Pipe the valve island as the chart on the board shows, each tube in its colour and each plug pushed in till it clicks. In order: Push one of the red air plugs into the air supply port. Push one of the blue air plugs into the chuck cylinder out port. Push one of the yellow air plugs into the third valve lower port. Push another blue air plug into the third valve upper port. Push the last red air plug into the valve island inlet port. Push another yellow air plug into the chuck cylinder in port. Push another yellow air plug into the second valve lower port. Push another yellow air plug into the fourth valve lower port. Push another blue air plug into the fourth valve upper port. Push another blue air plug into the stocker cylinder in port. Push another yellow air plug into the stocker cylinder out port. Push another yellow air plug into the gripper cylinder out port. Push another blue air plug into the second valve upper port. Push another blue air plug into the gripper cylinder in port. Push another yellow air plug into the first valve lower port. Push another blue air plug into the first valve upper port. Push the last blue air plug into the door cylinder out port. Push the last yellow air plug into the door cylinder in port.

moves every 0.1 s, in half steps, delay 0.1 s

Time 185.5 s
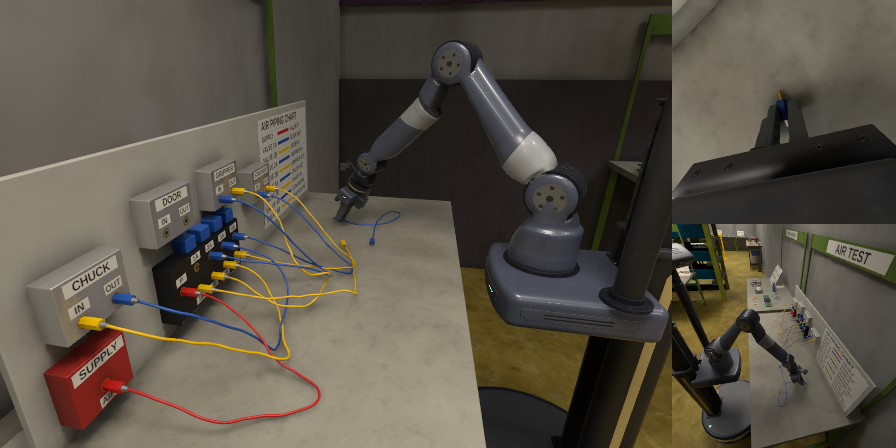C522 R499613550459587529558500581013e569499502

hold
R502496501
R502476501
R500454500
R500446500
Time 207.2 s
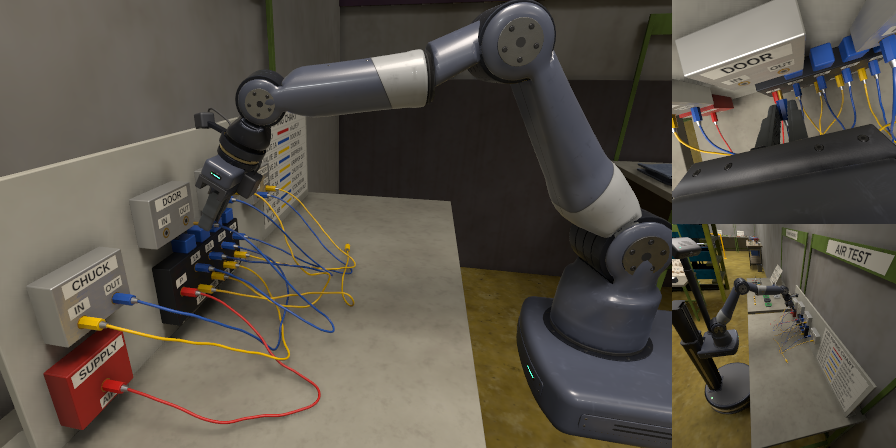C522 R447561406451587511520499598013e558494400

hold
hold
hold
hold
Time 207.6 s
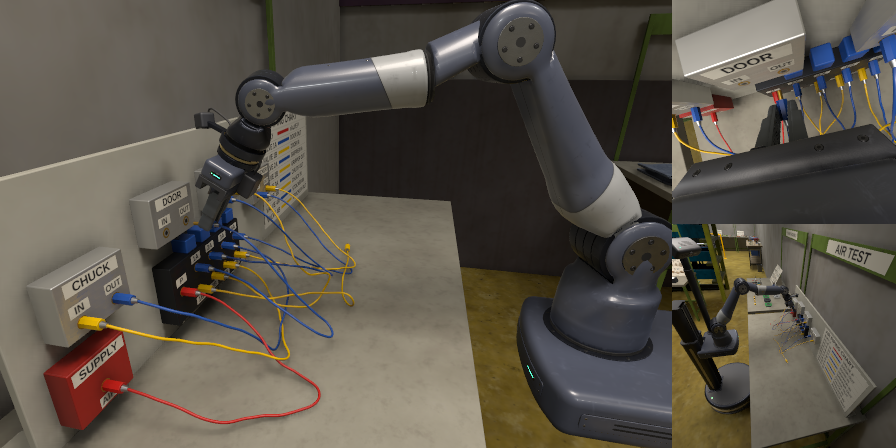C522 R447561406451587511520499598013e558494400

R496498511
R492498518
R487500519
R489500515
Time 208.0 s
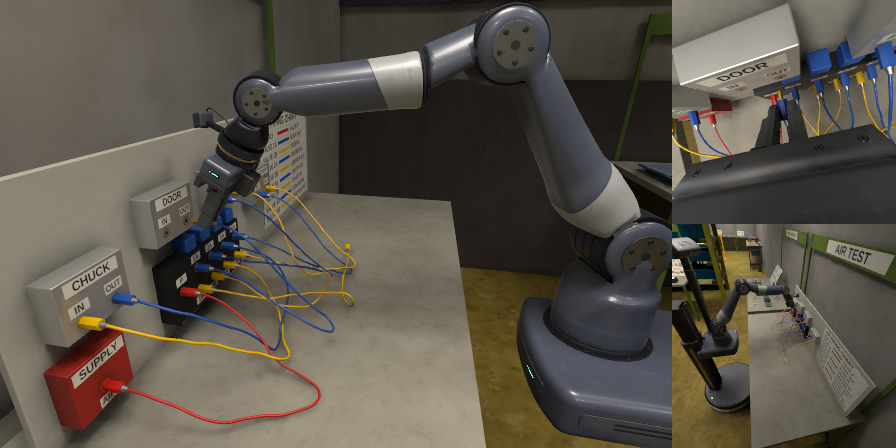C522 R444561409451587511521499598013e556495401

R488500511
R489498507
R488498504
R489498503
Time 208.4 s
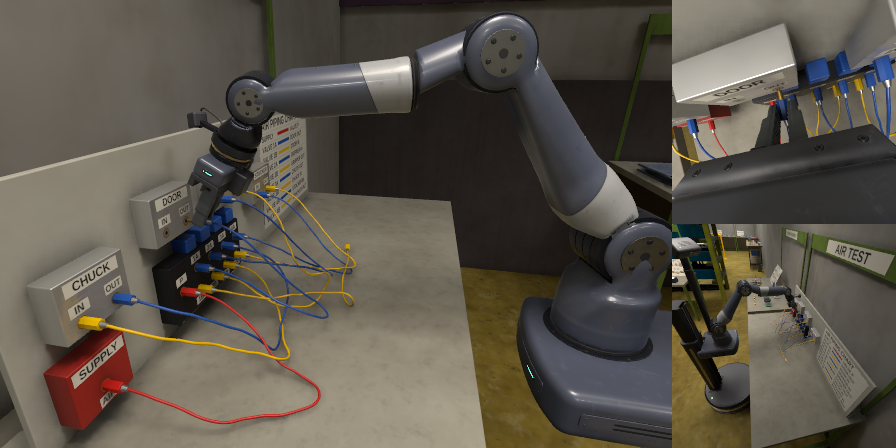C522 R442561410451587511520499598013e553497402

R493498502
hold
hold
hold
